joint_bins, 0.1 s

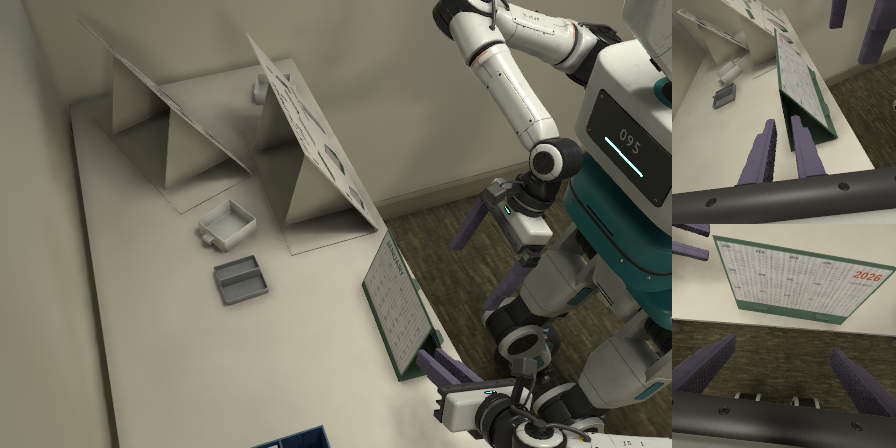R joints 117 8 -106 115 -90 75 -71, 394 15 127, 36 -1 -93, -5 -100 0, 128. L joints 75 56 -85 83 -37 57 -100, 534 143 119, 10 -87 -48, -95 5 -30, 21. Torso joints 308. Camera 851 598 1033, -22 -63 -74, -94 33 0

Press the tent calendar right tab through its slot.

128 129 128 128 129 128 127 255 134 132 130 128 128 135 132 104 128
